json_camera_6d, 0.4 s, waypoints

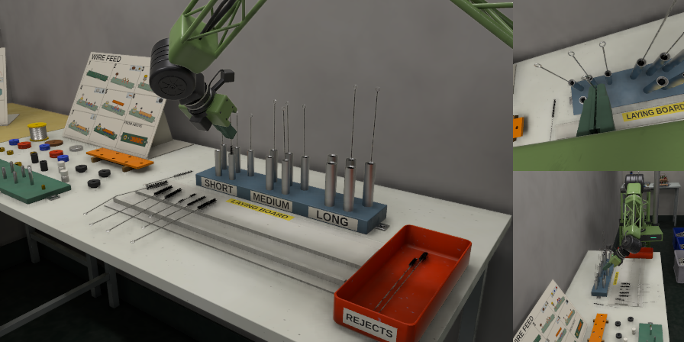R -54 -79 1103, 43 48 77, 80 20 -57, 0. Base. Camera 1206, -1 -94 -33
{"arm": {"position": [-0.054, -0.079, 1.103], "rotation": [0.422, -0.858, 0.293, 0.796, 0.196, -0.573], "gripper": 0.000}, "base": [0.000, 0.000, 0.000]}

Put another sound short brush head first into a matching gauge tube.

{"arm": {"position": [-0.054, -0.059, 1.110], "rotation": [0.422, -0.857, 0.294, 0.796, 0.195, -0.573], "gripper": 0.016}, "base": [0.000, 0.000, 0.000]}
